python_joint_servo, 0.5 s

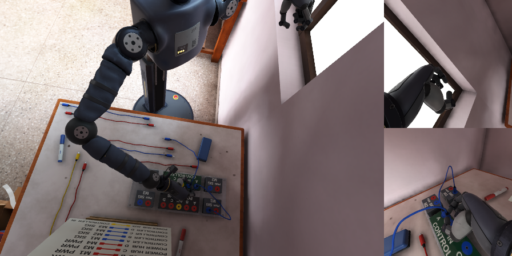R joints 55 63 -87 84 140 -12 -13, 575 -278 78, 6 70 -71, 100 -8 1, 3, tips 18 33 107, 18 58 108, 6 46 62, -10 43 56, -22 42 50. L joints 13 124 44 136 93 -66 72, 387 212 587, 50 0 -87, -87 0 -50, 12, tips 17 -28 106, 17 -66 108, 6 -43 74, -10 -40 66, -21 -39 60. Torso joints 770. Base. Camera 552 -450 1044, -19 34 -92, 62 77 16
right.servo_j([0.955, 1.098, -1.522, 1.469, 2.445, -0.213, -0.229])
right.gripper.move(0.003)
right.move_thumb(0.018, 0.033, 0.107)
right.move_index(0.018, 0.058, 0.108)
right.move_middle(0.006, 0.046, 0.062)
right.move_ring(-0.010, 0.043, 0.056)
right.move_little(-0.022, 0.042, 0.050)
left.servo_j([0.219, 2.165, 0.769, 2.379, 1.620, -1.151, 1.257])
left.gripper.move(0.012)
left.move_thumb(0.017, -0.028, 0.106)
left.move_index(0.017, -0.066, 0.108)
left.move_middle(0.006, -0.043, 0.074)
left.move_ring(-0.010, -0.040, 0.066)
left.move_little(-0.021, -0.039, 0.060)
torso.move(0.770)
base.move(0.000, 0.000, 0.000)

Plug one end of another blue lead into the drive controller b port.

right.servo_j([0.914, 1.083, -1.485, 1.448, 2.453, -0.216, -0.257])
right.gripper.move(0.000)
right.move_thumb(0.018, 0.041, 0.103)
right.move_index(0.020, 0.049, 0.103)
right.move_ring(-0.011, 0.043, 0.056)
right.move_little(-0.021, 0.042, 0.051)
left.servo_j([0.219, 2.166, 0.769, 2.379, 1.621, -1.151, 1.257])
left.move_ring(-0.010, -0.040, 0.067)
